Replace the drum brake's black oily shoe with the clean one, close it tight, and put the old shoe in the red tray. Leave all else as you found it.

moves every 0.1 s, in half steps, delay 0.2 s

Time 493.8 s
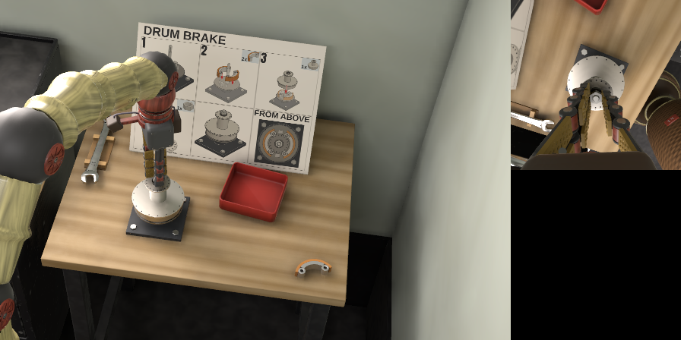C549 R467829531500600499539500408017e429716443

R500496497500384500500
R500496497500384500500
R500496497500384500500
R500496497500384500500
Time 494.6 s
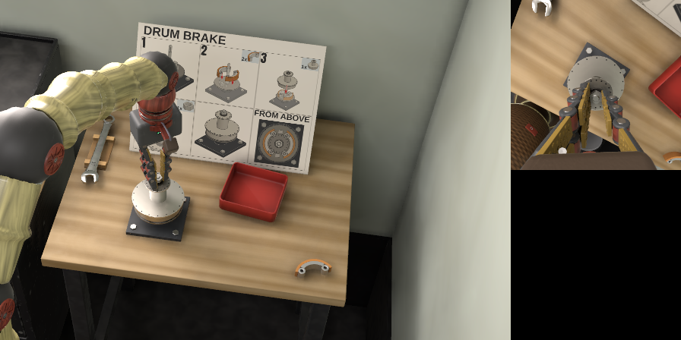C549 R467829531500600499577501563017e429716443

R500496497500384500500
R500496497500384500500
R500496497502384501500
R500496497502384501500
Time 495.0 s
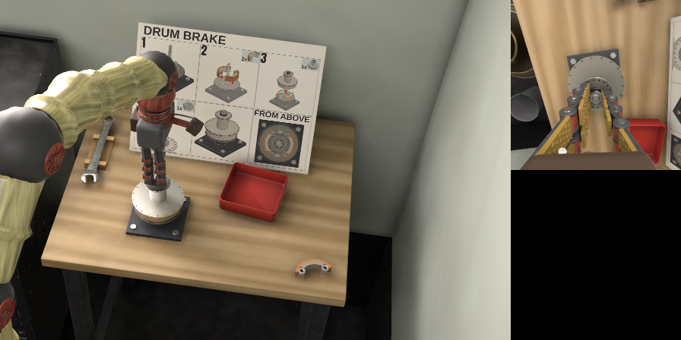C549 R467829531500600499512501599017e429716443

R500496497500392500510
R500496497501432498508
R500496497502476501500
hold
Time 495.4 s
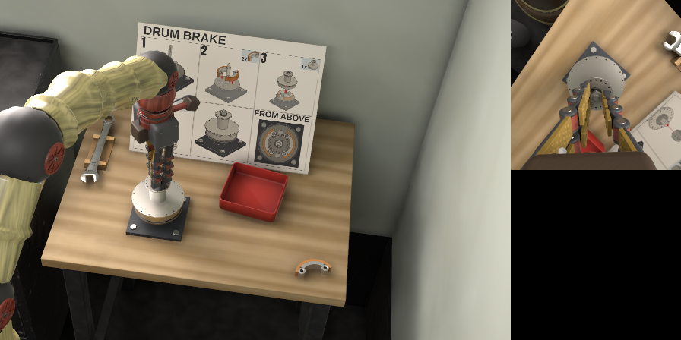C549 R467829531500600499434501576018e429716443

hold
hold
R503496497500508500500
R501496496500548500500
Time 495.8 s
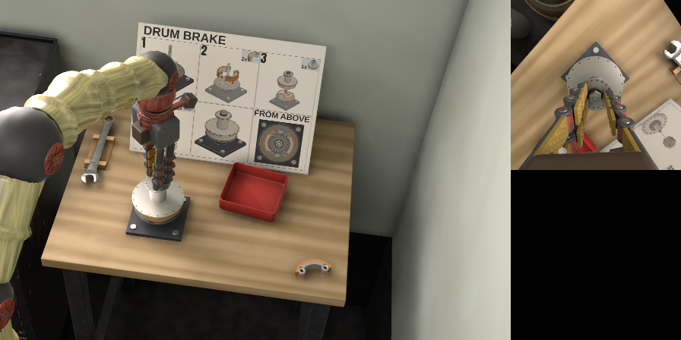C549 R467829531499600500433500575025e429716443

R500496497500592500500
R500496497500612500500
R501498498500616500500
R503498497500616500500
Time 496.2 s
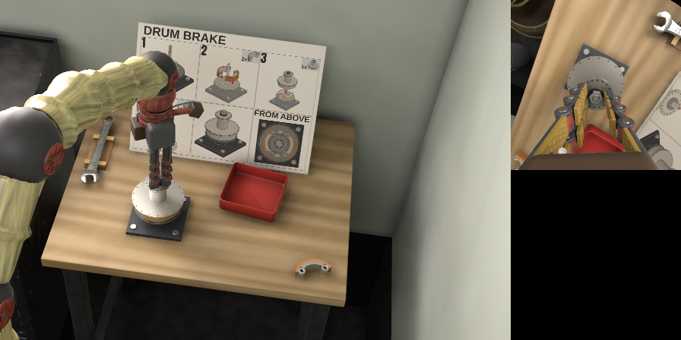C549 R467829531499600500474500596025e429716443

R501496496500616500500
R500496497500616500500
R500496497500616500500
R501498498499616502500
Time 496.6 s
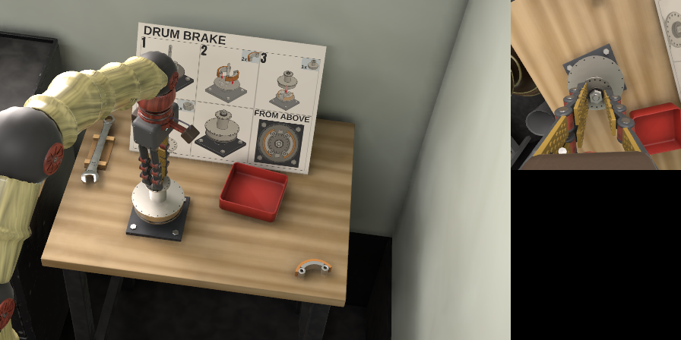C549 R467829530500600500557500582025e429716443

R500498497499616502500
R500498497500616500500
R501496496500616500500
R501496496500616500500
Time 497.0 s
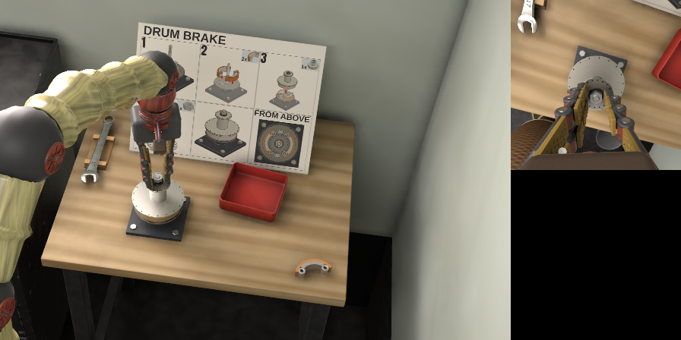C549 R467829531500600499600500498025e429716443

R501496498500616500500
R501496498500616500500
R500496497502616501500
R500496497502616501500
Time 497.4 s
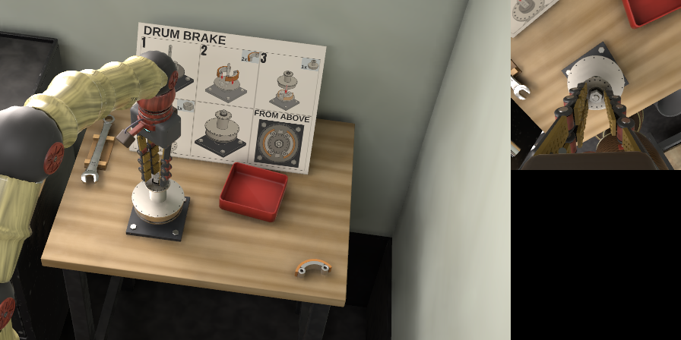C549 R467829531500600499563499422025e429716443

R501496496500616500500
R503498497500616500500
R501498498500616500500
R500496497500616500500
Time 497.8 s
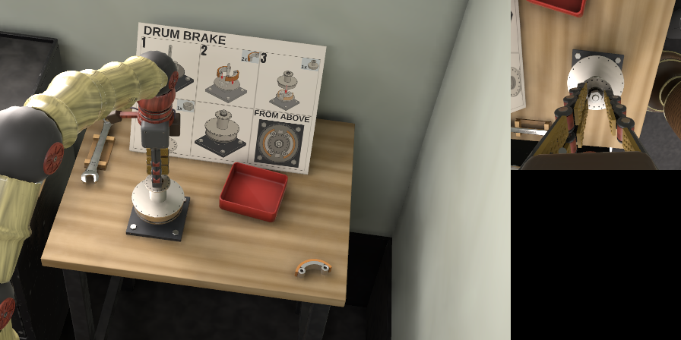C549 R467829530500600499492499400025e429715443

R500496497500616500500
R500496497502616501500
R500496497502608501487
R501496496500566500500
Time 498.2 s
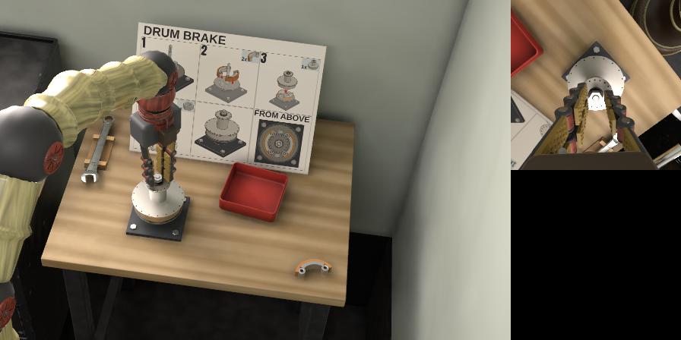C549 R467829531500600500412499452025e429715443

R501498498500524500500
R501498498
hold
hold
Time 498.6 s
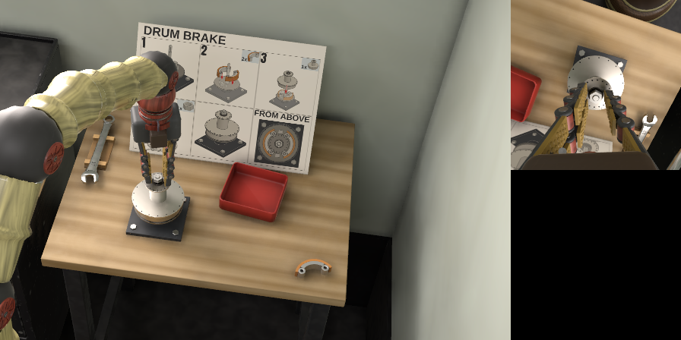C549 R467829531500600500402499480023e429716443

hold
hold
R500496497500500500493
hold
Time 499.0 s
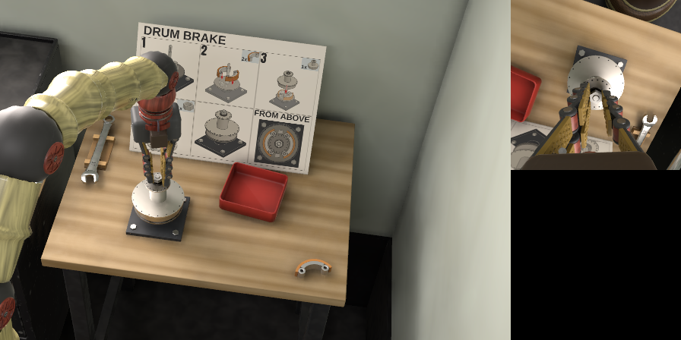C549 R467829531499600500402499480017e429715443

hold
R500496497500450500504
R500496497500402500500
R500496497500386500500
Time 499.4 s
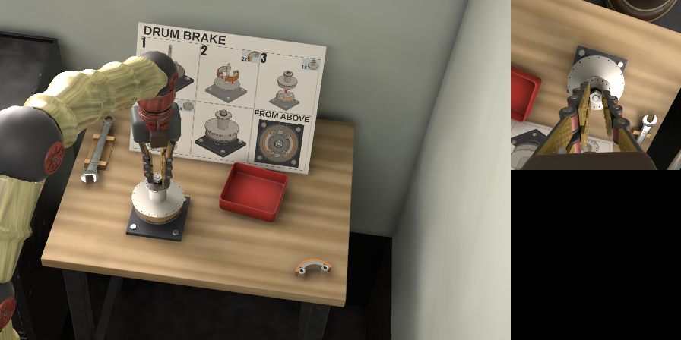C549 R467829531500600500406500466017e429715443

R500496497500386500500
R501496496500384500500
R501496496500384500500
R500496497500384500500
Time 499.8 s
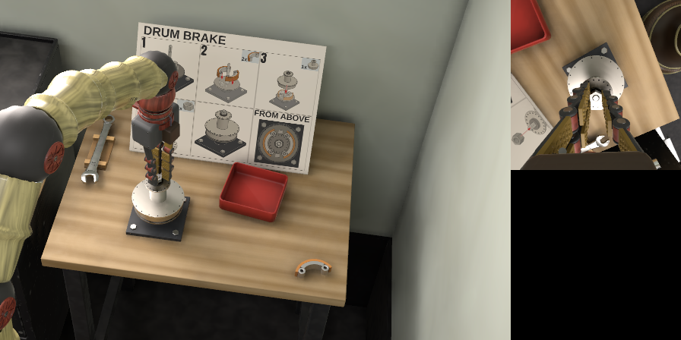C549 R467829531500600499455499411017e429715443

R500496497500384500500
R500496497500384500500
R500496497500384500500
R501496498500384500500
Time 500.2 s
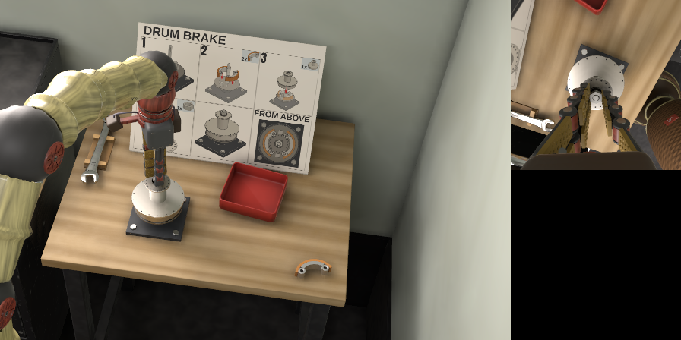C549 R467829531500600499539500408017e429715443

R501496498500384500500
R501496498500384500500
R500496497502384501500
R500496497502384501500
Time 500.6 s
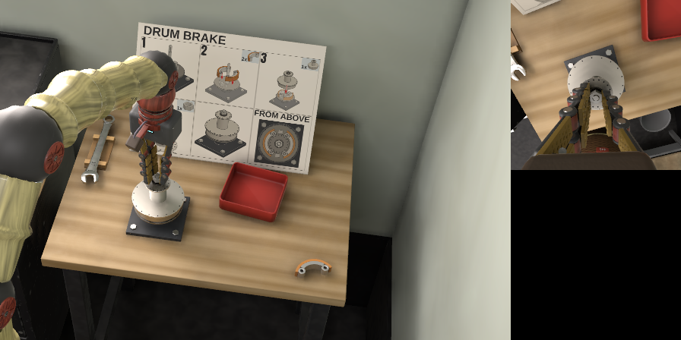C549 R467829531500600499596500471017e429715443

R500496497501384498500
R500496497501384498500
R500496497500384500500
R500496497500384500500
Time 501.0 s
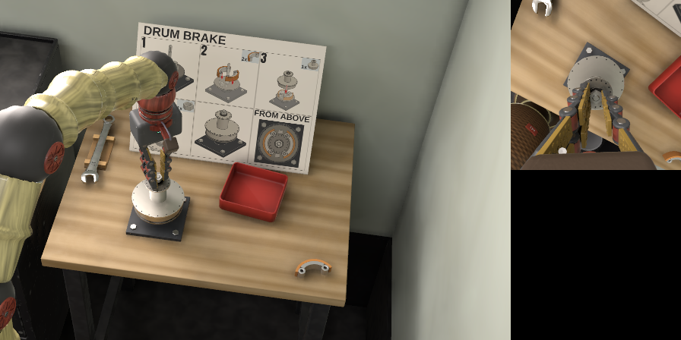C549 R467829531500600500577500563017e429715443

R500496497500384500500
R500496497500384500500
R500496497500384500500
R500496497502384501500
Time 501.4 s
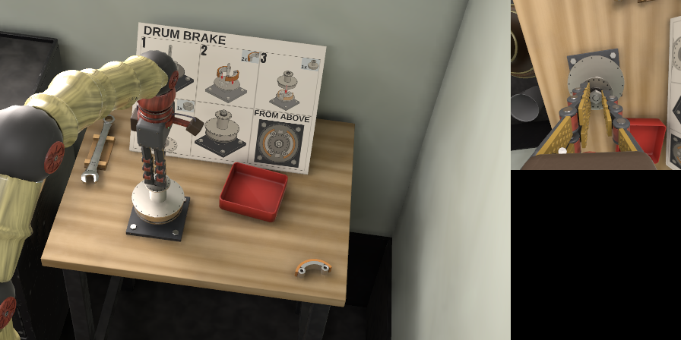C549 R467829531500600499512501599017e429715443

R500496497502392501510
R500496497501432498508
R500496497501476498500
hold
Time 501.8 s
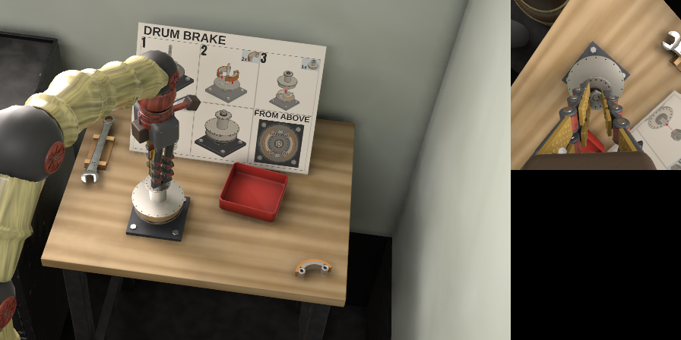C549 R467829531500600499435500576017e429715443

Re503524503
Re503524503
hold
hold
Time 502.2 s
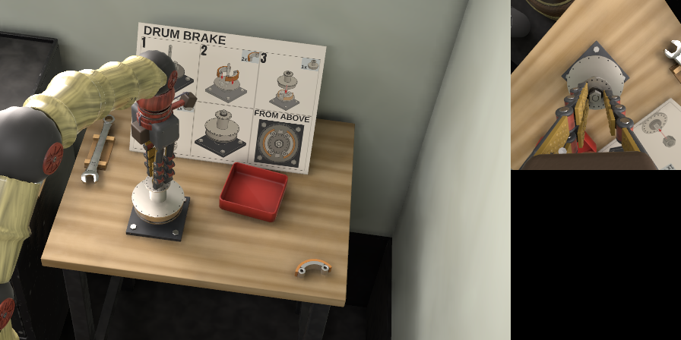C549 R467828531500600500433500575025e429716443

R503498497500508500500
R501496496500548500500
R500496497502592501500
R500496497502612501500
